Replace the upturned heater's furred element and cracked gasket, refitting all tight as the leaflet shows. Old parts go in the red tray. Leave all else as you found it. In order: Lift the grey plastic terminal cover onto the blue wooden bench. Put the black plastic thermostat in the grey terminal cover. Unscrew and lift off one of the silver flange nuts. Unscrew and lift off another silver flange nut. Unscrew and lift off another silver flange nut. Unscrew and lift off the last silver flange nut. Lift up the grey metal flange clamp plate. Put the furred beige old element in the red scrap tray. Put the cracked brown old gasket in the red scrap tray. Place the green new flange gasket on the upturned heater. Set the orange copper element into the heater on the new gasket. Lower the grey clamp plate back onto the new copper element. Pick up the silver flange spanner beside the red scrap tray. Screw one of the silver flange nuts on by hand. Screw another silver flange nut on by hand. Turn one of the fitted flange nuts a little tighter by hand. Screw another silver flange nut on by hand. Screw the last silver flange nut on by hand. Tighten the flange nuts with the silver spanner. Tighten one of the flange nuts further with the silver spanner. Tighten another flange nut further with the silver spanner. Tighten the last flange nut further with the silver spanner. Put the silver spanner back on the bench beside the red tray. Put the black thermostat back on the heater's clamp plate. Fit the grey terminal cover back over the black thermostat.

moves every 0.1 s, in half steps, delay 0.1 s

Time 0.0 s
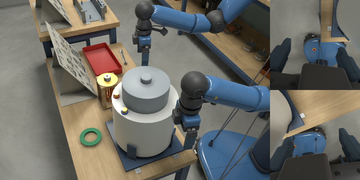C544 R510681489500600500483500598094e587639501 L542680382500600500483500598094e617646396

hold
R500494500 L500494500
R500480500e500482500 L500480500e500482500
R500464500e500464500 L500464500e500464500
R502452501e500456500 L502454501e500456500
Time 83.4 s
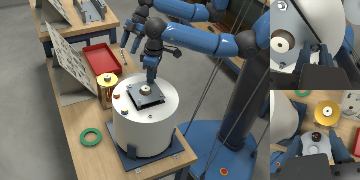C544 R492672493465585460425500567055e591639523 L518674445500600500545500589021e597625436

L500500500500612500500
L500500500500612500500
L500498500500614500500
L500498500500612500500
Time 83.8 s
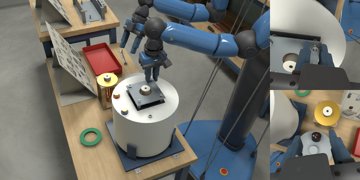C544 R492672493465585460425500567055e591639523 L518674445500600500597500523021e597625436

L502500500500612500500
L502500500500614500500
L500500500500604500479
L500498500500564500500
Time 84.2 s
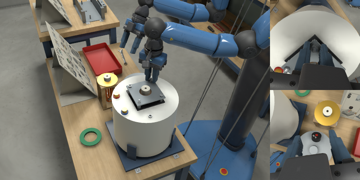C544 R492672493465585460425500567055e591639523 L518674445500600500581500441021e597625436

L500498500500524500500
hold
hold
hold
hold
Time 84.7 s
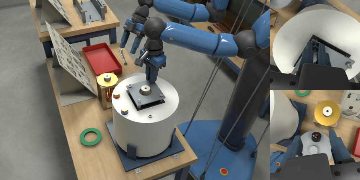C544 R492672493465585460425500567055e591639523 L518674445500600500568500427012e597624436

L502500500500450500500
L502500500500402500500
L500500500500388500500
L500500500500386500500
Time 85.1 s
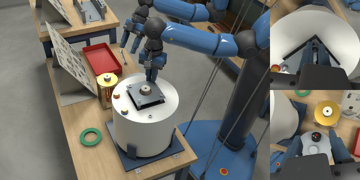C544 R492672493465585460425500567055e591639523 L518674445500600500594500466012e597624436

L500500500500386500500
L500500500498388500500
L500500500498386500500
L500500500500386500500
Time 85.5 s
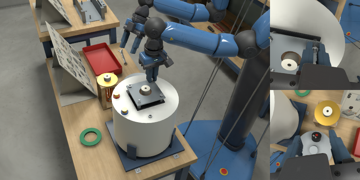C544 R492672493465585460425500567055e591639523 L518673445500600500586500551012e597625436

L500500500500386500500
L500500500500386500500
L500500500500386500500
L500500500500386500500
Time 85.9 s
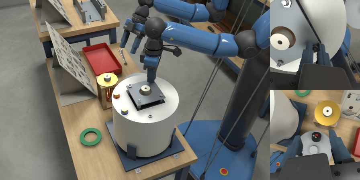C544 R492672493465585460425500567055e591639523 L518673445500600500516500599012e597625436

L500500500500386500500
L500500500500386500500
L500500500500386500500
L500500498500386498500
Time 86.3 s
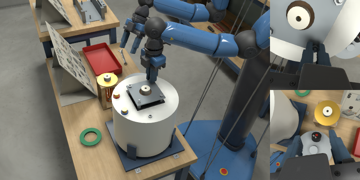C544 R492672493465585460425500567055e591639523 L518673445500600500434500575012e597625436

L500500498500386498500
L500500498500386500500
L500500498498386500500
L500500498498386500500
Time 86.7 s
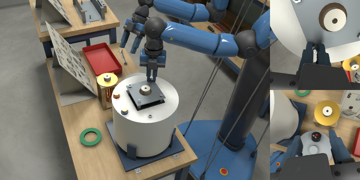C544 R492672493465585460425500567055e591639523 L518673445500600500400500497012e597625436

L500500500500386500500
L500498500500394500500
L500496500500436500500
L500492500500478500500
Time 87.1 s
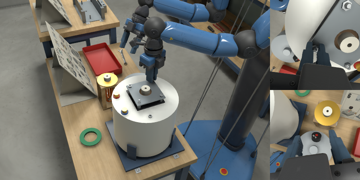C544 R492672493465585460425500567055e591639523 L518673445500600500433500426012e597624436

hold
hold
hold
L504488502
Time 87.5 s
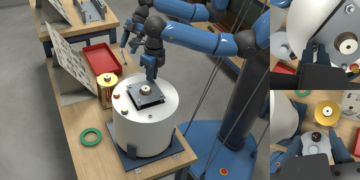C544 R492672493465585460425500567055e591639523 L518672445500600500436500423012e596624436

L508478504500508500500
L512486506500544500500
L514498506500582500500
L516504506500602500500
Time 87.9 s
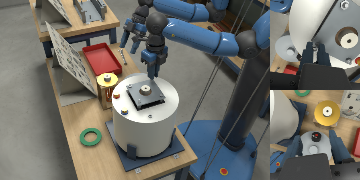C544 R492672493465585460425500567055e591639523 L519670446500600500420500440012e597625437

L516506508500608500500
L518506510500610500500
L518508510500610500500
L516508508500610500500
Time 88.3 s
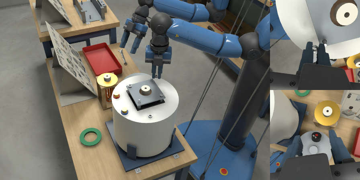C544 R492672493465585460425500567055e591639523 L523671448500600500402500519012e601627437

L516510508500610498500
L516512508500610498500
L516514508500610500500
L514518506502608500500
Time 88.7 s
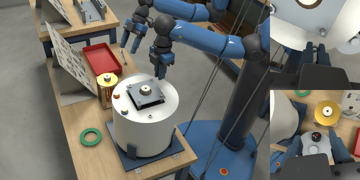C544 R492672493465585460425500567055e591639523 L527674449500600500449500586012e604629437

L510518506500608500500
L508518504500602500500
L508520504500590500500
L506524502500554500500
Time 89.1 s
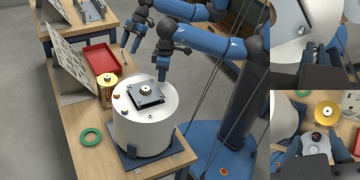C544 R492672493465585460425500567055e591639523 L529678450500600500527500596012e607630438

L502524502
L502516500500502500500
L500504500
hold
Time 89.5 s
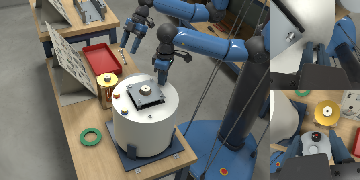C544 R492672493465585460425500567055e591639523 L530682451500600500541500591012e608631438

hold
L500500500500500500510
hold
hold
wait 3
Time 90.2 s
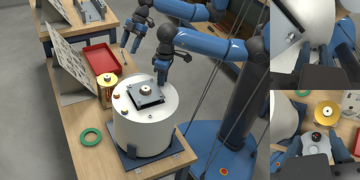C544 R492672493465585460425500567055e591639523 L530682451500600500541500591022e608631438

L500486500500506500500
L500462500500514500500
L494446498500536500503
L486446494500566500500
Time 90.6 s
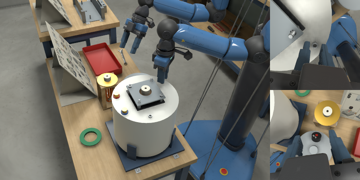C544 R492672493465585460425500567055e591639523 L529677451500600500549500587022e608630438

L476460489500588500500
L464476483500598500500
L454488479500602500500
L445494475500606500500
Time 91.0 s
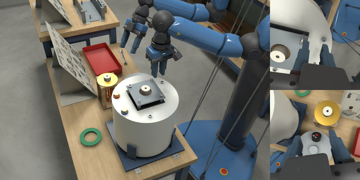C544 R492672493465585460425500567055e591639523 L523669448500600500593500536025e602627437

L441498475500608500500
L443498475500608500500
L441498473500608500500
L433498471500608502500
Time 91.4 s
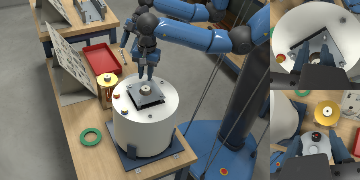C544 R492672493465585460425500567055e591639523 L510669442501600500590499456025e590620436

L435500471502596502500
L449504477500576502500
L470506487500550502500
hold
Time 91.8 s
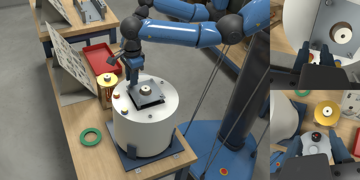C544 R492672493465585460425500567055e591639523 L498669436501600500544500410025e578609434

L500498500
hold
L502500500500500500500
hold
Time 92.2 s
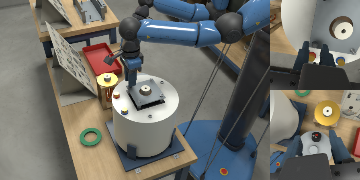C544 R492672493465585460425500567055e591639523 L497669436500600500540500408025e577607433

hold
L498518500500500500497
L498532498
L498524498
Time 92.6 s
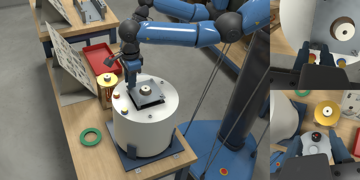C544 R492672493465585460425500567055e591639523 L497672436501600500539500408025e576607433

L498510500
hold
hold
L500498500500500500478
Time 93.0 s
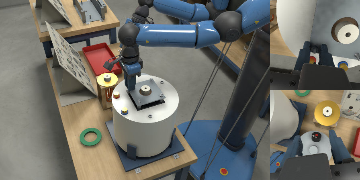C544 R492672493465585460425500567055e591639523 L496675436500600500539500408022e576606433

hold
hold
hold
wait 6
L502498500500452500500
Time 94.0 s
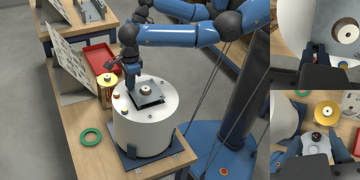C544 R492672493465585460425500567055e591639523 L496675436501600500539500408012e576606433

L502498500498404500500
L502498500498388500500
L502498500500386500500
L502496500500386500500
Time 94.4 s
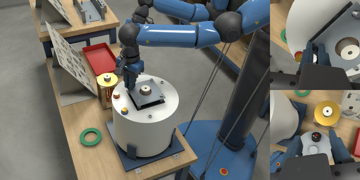C544 R492672493465585460425500567055e591639523 L496675436500600500589500454012e576607433

L500496500500386500500
L500498500500386500500
L500498500500388500500
L500498500500388500500
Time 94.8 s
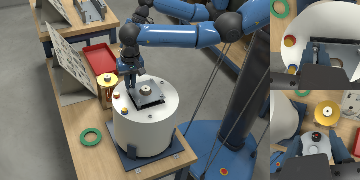C544 R492672493465585460425500567055e591639523 L497675436500600500592500539012e576607433

L500498500500388498500
L500498500500388498500
L500498500500386500500
L500498498500386500500
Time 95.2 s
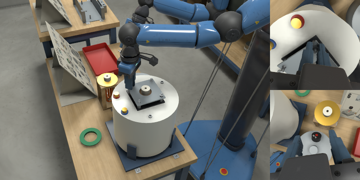C544 R492672493465585460425500567055e591639523 L497675436500600500530500595012e576606433

L500498498500388500500
L500498498500388500500
L500498498500388500500
L500498498500386500500
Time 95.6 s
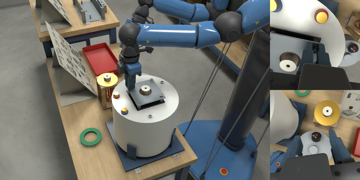C544 R492672493465585460425500567055e591639523 L497675436500600500447500585012e576607433

L500498498498386500500
L500496498498388498500
L500496498500388498500
L500498498500388500500
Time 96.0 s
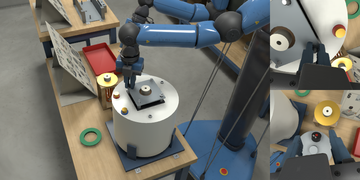C544 R492672493465585460425500567055e591639523 L497675436500600500401500514012e576606433

L500498498498388500500
L500498498498388500500
L500498498498386500500
L502498498500386500500
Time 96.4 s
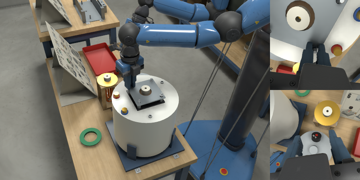C544 R492672493465585460425500567055e591639523 L496674436500600500426500433012e576606433

L502498498500396500500
L502498498500436500500
L502498498500478500510
L502498498500498500509
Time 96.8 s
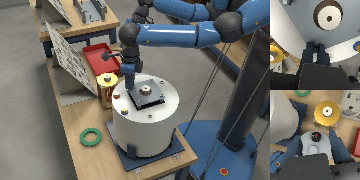C544 R492672493465585460425500567055e591639523 L496674436500600500478500402012e576607433

hold
hold
L502500500500508500500
L500500502500548500500
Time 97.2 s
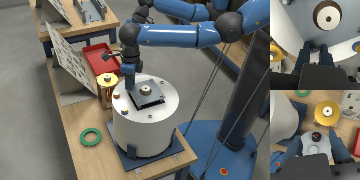C544 R492672493465585460425500566055e591639523 L497674436500600500477500403021e576607433

L500500502500592500500
L500500502500610500500
L500500500500612500500
L500498500500612500500
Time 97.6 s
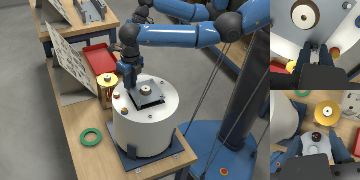C544 R492672493465585460425500567055e591639523 L497674436500600500421500439021e576607433

L502498500500612500500
L500498500500612500500
L500500500500614500500
L500500500500614500500
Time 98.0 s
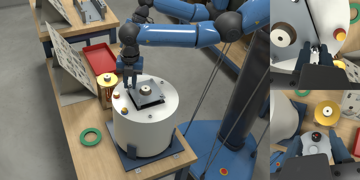C544 R492672493465585460425500567055e591639523 L496674436500600500402500521021e576606433

L500500500500612500500
L500498500500612500500
L502498500500614500500
L502500500500614500500
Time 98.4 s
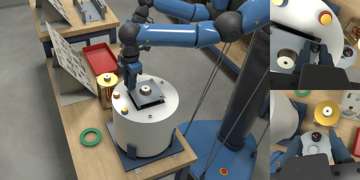C544 R492672493465585460425500567055e591639523 L496674436500600500454500589021e576606433

L500500500500612500500
L500500500500612500500
L500500500500612500500
L500500500500612500500
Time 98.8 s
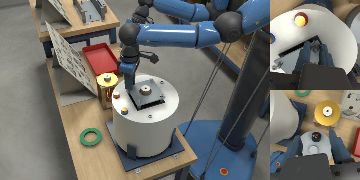C544 R492672493465585460425500567055e591639523 L497674436500600500538500593021e576607433

L500498500500612500500
L502498500500612500500
L500498500500614500500
L500500500500614500500
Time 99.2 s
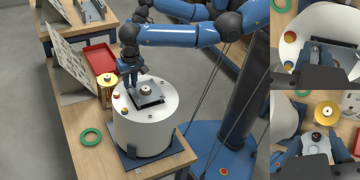C544 R492672493465585460425500567055e591639523 L497674436500600500595500531021e576607433

L500500500500612500500
L502500500500612500500
L500498500500604500479
L500500500500566500500
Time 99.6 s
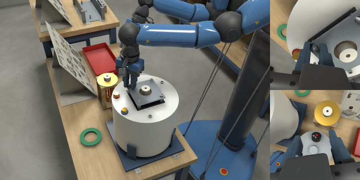C544 R492672493465585460425500567055e591639523 L497674436500600500585500448021e576606433

L500500500500524500500
hold
hold
hold
hold
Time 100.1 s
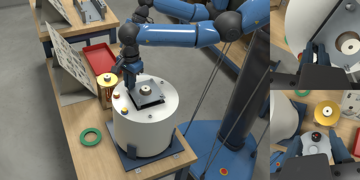C544 R492672493465585460425500567055e591639523 L496674436500600500573500432012e576606433

hold
L502498500500452500500
L502498500500404500500
L502498500500388500500
L502498500500388500500
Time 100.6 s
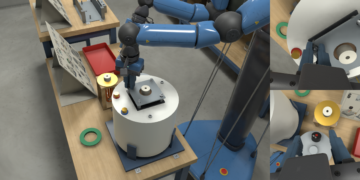C544 R492672493465585460425500567055e591639523 L496674436500600500596500473012e576606433

L500498500500388500500
L500498500500388500500
L500498500500386500500
L500498500500386500500
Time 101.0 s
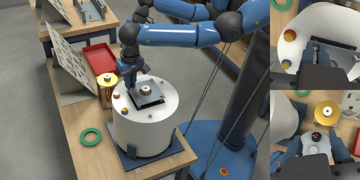C544 R492672493465585460425500567055e591639523 L497674436500600500583500556012e576607433

L500498500500388500500
L500498500500388500500
L500498500500386500500
L500498498500386500500
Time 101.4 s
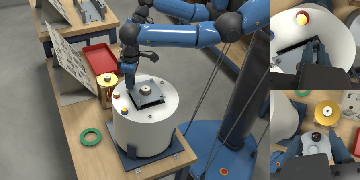C544 R492672493465585460425500567055e591639523 L497674436500600500510500600012e576607433

L500498498500388500500
L500498498500388498500
L500498498500388498500
L500498498498386500500
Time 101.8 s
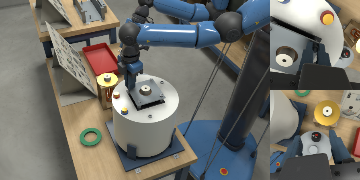C544 R492672493465585460425500567055e591639523 L497674436500600500430500572012e576607433

L500498498498386500500
L500498498500388500500
L500498498500388500500
L500498498500386500500
